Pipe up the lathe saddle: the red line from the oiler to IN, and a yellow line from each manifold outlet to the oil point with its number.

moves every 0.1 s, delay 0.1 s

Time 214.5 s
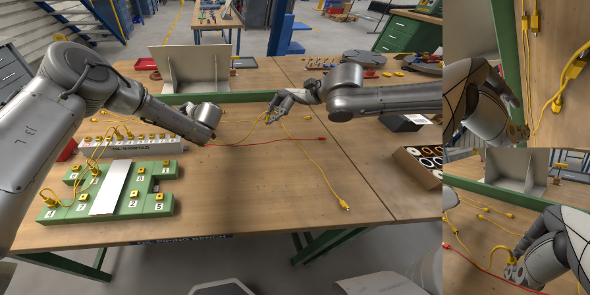C546 R545596376450586488477500597002t516537634i517562636m507549568r489547560e638529297 L454618401415551509490500400016t515472634i517427635m507452580r489456571e437539325 E491546

Rt495520493
R498499498t495519493
R497499498t495519493
Rt495520493
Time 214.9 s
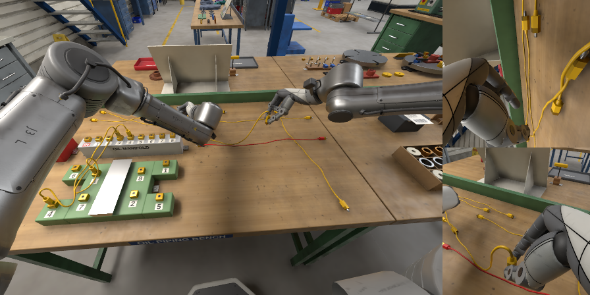C546 R545596376450586488477500597002t516537634i517562636m507549568r489547560e638529297 L454618401415551508490500400016t515472634i517427635m507452580r489456571e437539325 E491546

Rt495520493
Rt495519493
Rt495519493
Rt495520493 L499503498500501500500t500498500i499503500
Rt495520493 L499510498500502500500t500493499i500506499
Rt495519493 L498518498500502500500t500499500i500501500
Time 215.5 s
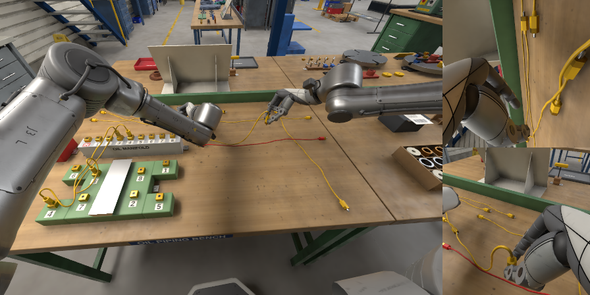C546 R545596376450586488477500597002t516537634i517562636m507549568r489547560e638530297 L454620400415551509489500401014t515471634i516428635m507453580r489456571e437540325 E491546

Rt495519493 L498525498500502499500t500497499i500503499
Rt495520493 L499526498500502499500t500502500i500499500
Rt495520493 L499522498e506517501
Rt495519493 L499516498
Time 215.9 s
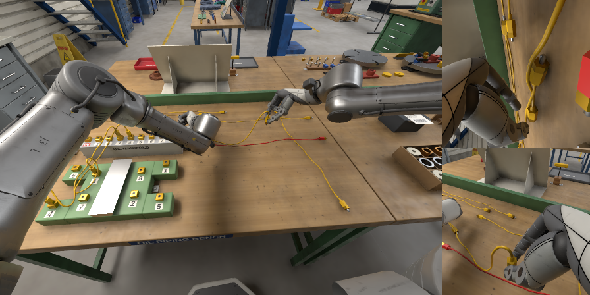C546 R545596376450586488477500597002t516537634i517562636m507549568r489547560e638529297 L454630400415552511487500401011t515469634i517430635m507453580r489456571e437547325 E491546

Rt495519493 L500511498
Rt495519493 L500506498
Rt495520493 L499503499i499500501
Rt495520493
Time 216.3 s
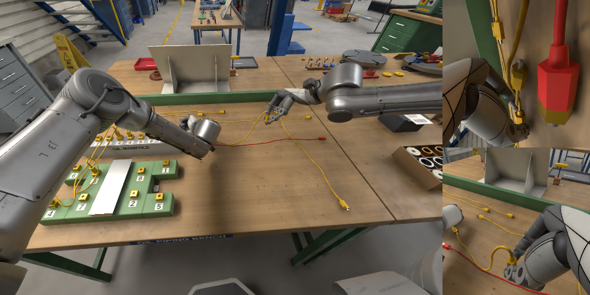C546 R545596376450586488477500597002t516537634i517562636m507549568r489547560e638529297 L454634400415552512487500401013t515470634i516430635m507453580r489456571e438550326 E491546

Rt495519493 Lt500492499i501506499m500500499r500500499
Rt495519493 Lt502482496i503516495m500500496r500500497
Rt495520493 L498501498t499505501i500495500m500500501r500500501
Rt495520493 L498500498t498509501i499491501m500500502
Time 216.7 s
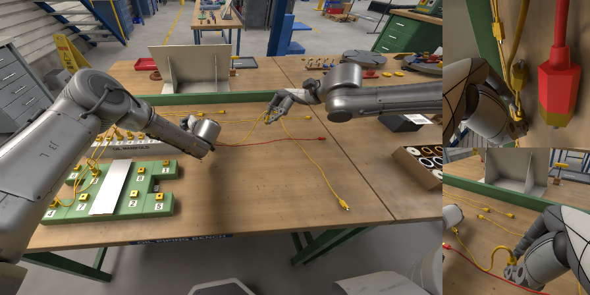C546 R545596376450586488477500597002t516537634i517562636m507549568r489547560e638530298 L454634401415551512486500401004t516464633i517435634m507453578r489456569e438550326 E491546

Rt495519493 L499499498t498512501i499488501m500500502r500500502
Rt495519493 L499498499t499506500i500490501
Rt495520493 Lt500501500
Rt495520493 Lt501495500i500499500
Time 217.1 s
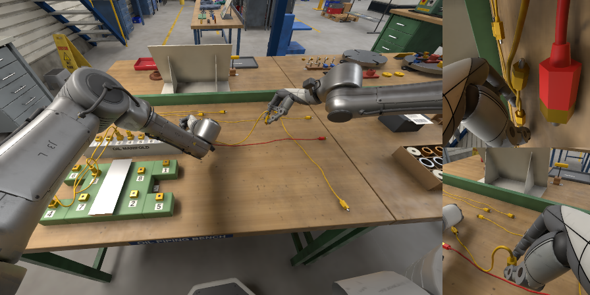C546 R545596376450586488477500597002t516537634i517562636m507549568r489547560e638529297 L454634400415552512486500401021t514475634i516422635m507453580r489456572e438550325 E491546

Rt495519493 L499499498i500504500
Rt495519493 L499500499
Rt495520493 L499500499i500505500
Rt495520493 Lt500498499i500503499
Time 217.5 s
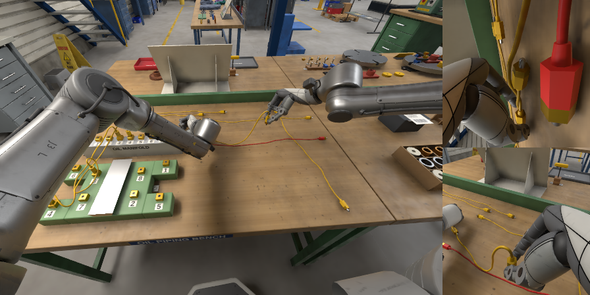C546 R545596376450586488477500597002t516537634i517562636m507549568r489547560e638529297 L454634400415552512486500401015t515470634i516425636m507453580r489456572e438550325 E491546

Rt495519493 Lt501489497i502512497m500500498r500500498
Rt495519493 Lt502479494i503521494m500500496r500500497
Rt495520493 L499500498t502475491i504525491r500500497
Rt495520493 L499501498t501480493i503521493m500500497r500500497
Rt495519493 Lt501483494i503517494m500500497r500500497
